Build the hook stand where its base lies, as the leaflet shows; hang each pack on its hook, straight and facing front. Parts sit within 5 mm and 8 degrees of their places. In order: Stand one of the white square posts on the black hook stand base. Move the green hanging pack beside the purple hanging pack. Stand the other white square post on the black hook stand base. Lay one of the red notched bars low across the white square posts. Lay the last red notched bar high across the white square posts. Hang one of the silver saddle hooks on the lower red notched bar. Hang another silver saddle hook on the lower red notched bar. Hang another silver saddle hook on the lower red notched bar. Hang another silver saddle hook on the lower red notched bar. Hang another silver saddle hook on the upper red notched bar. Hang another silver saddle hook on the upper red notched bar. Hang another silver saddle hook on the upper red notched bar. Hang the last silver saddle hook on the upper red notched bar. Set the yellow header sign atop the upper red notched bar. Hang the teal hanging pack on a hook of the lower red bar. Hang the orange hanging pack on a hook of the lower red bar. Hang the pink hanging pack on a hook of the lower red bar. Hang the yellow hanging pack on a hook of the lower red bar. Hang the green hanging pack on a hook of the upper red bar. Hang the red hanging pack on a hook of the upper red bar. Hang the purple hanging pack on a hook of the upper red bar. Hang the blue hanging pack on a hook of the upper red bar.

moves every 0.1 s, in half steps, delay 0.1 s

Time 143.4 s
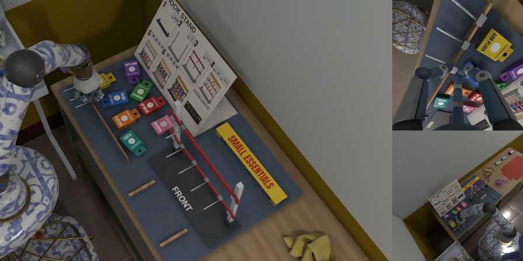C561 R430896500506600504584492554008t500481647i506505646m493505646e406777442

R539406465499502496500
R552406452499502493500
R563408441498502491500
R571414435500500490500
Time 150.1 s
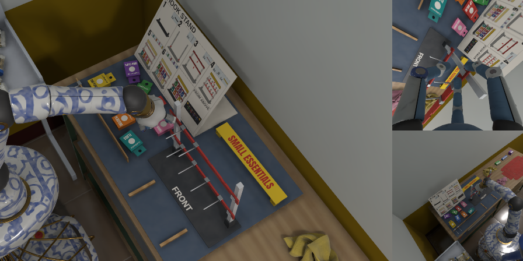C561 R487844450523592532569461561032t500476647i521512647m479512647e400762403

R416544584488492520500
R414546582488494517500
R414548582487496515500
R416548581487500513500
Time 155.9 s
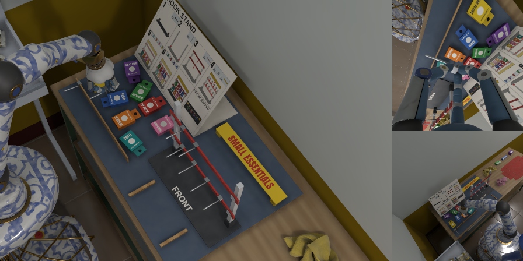C561 R448864488513599508583485554009t500481647i508505646m492505646e398765423

R587444420502502493500
R587448417502500493500
R589452416502500493500
R589456413502500493500
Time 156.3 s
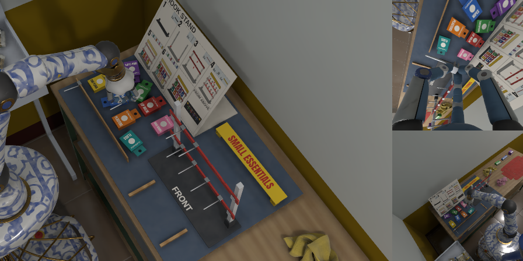C561 R467852470518598510582480553009t500481647i508505646m492505646e398763415

R591458412504500492500
R591462409505500491500
R590466410505500491500
R588470411507500489500
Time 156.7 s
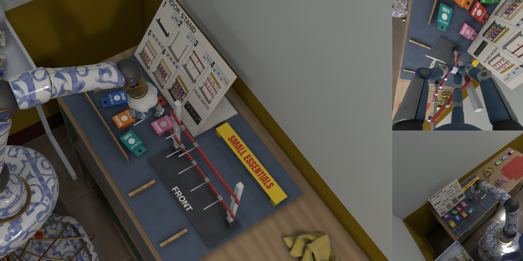C561 R486843451522597513581474553009t500481647i508505646m492505646e401763409

R586474412507500489500
R585480411509500488500
R585484411507500487500
R581488412509500485500
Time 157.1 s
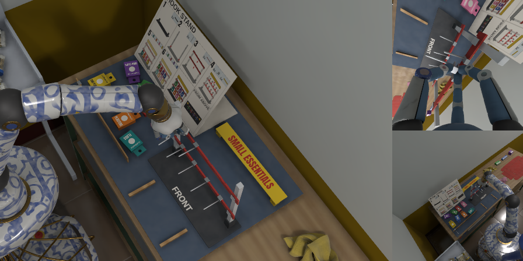C561 R504837432529594518579466552009t500481647i508505646m492505646e408765404

R576494418509502485500
R564500432509502485500
R547504450509500488500
R526502472
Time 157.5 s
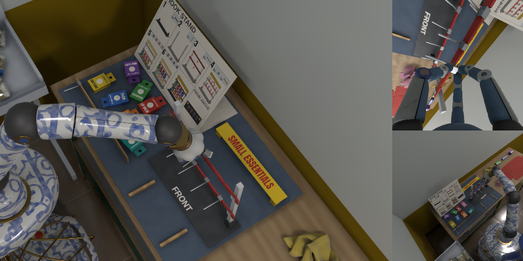C561 R521836415538589524575455549009t500481647i508505646m492505646e416769398

R511502489502500496500
R503500498
hold
hold
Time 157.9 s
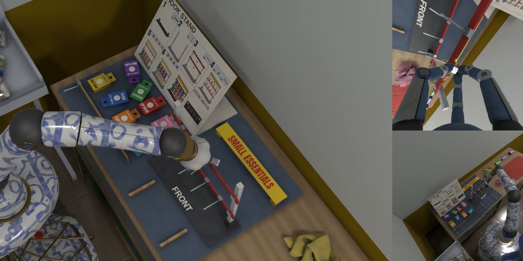C561 R524836411541587526573452548009t500481647i508505646m492505646e419770396

hold
hold
R501510502499500498500
R501518502498498497500
R501522502
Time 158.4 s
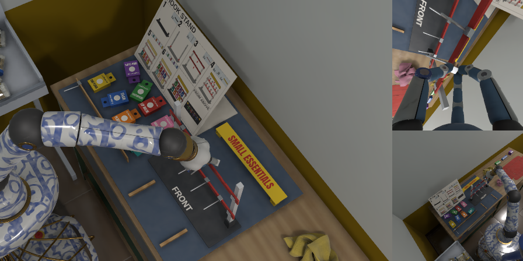C561 R525837411541587526573451548009t500481647i508505646m492505646e418770396

R501518502
R504512502
R505504504
R505500504
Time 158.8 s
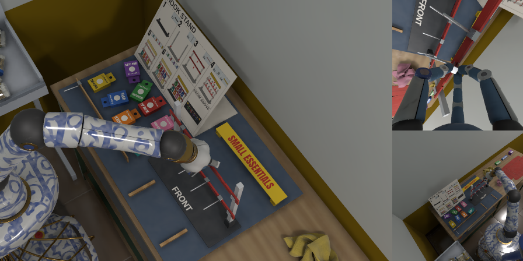C561 R525841412542587526572451549009t500481647i508505646m492505646e419771396

R502500503502500499500
R501500502
R500498500502500499500
hold
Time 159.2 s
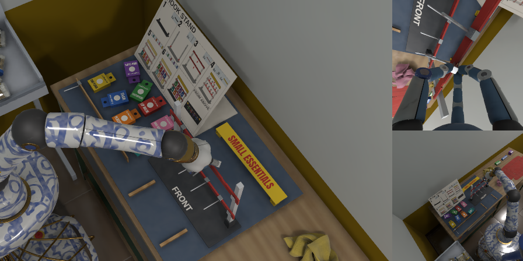C561 R526841412542587526572450549009t500481647i508505646m492505646e420771396

R500500500
hold
hold
hold
R500498500500500497500t500503498i500498499m500498499
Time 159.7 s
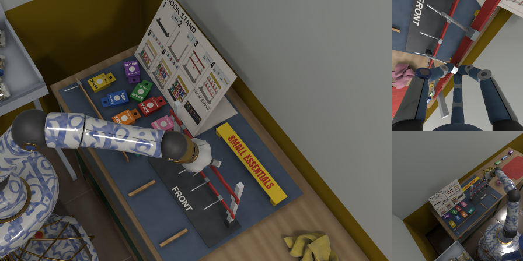C561 R526841412542587527572450548009t500481647i508505646m492505646e420771396

R501496502504500495500t500501500i499500500m501500500
R501496502504500495500t500499500i501501500m499501500
R502498499504500495500t500498500i502501500m498501500
R502498499504500495500t500498500i503501500m497501500
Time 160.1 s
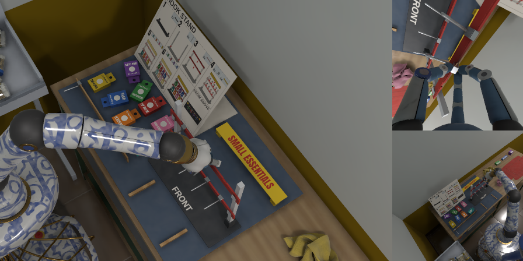C561 R526840412545585528570447548011t500480647i508506646m492506646e419771395

R501496502504500495500t500498500
R502496503505500491500
R502498503509500488500
R503498500510500487500
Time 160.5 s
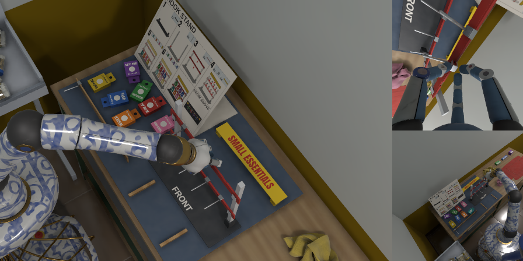C561 R527840413549582531567442546016t500478647i511507646m489507646e417770394

R502496499510500487500
R494488495
R487480493t500501499i504502500m496502500
R489484493t500503499
